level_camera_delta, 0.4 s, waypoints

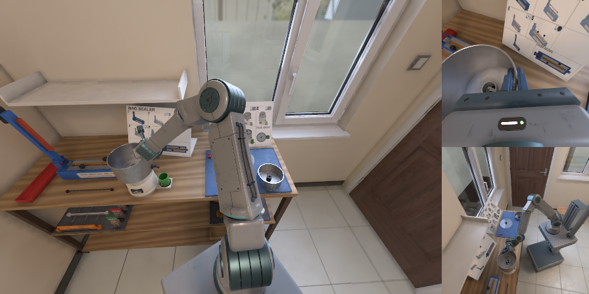R -367 550 581, -46 61 64, 82 1 57, 8. Base. Head -31 43. Camera 1587, 0 68 74, 100 0 0

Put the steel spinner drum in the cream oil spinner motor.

R501509499499500501492 B500500500
